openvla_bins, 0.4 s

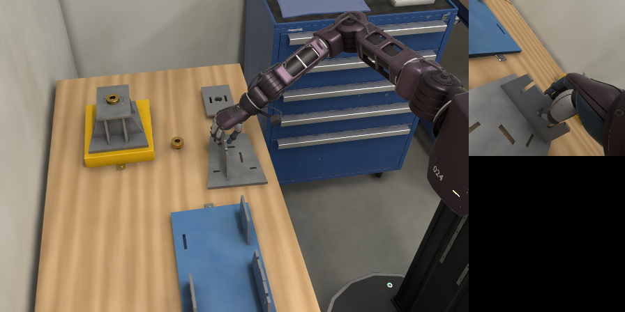R -26 -40 1393, -21 67 71, -91 13 -39, 14, tips 13 26 104, 18 53 106, 2 51 105, -10 51 103, -24 51 92. Base. Camera 1041, 2 -70 -71

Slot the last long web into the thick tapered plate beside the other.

134 125 89 128 129 127 69 128 126 128 128 130 128 129 131 128 128 130 127 129 132 128 128 128 128
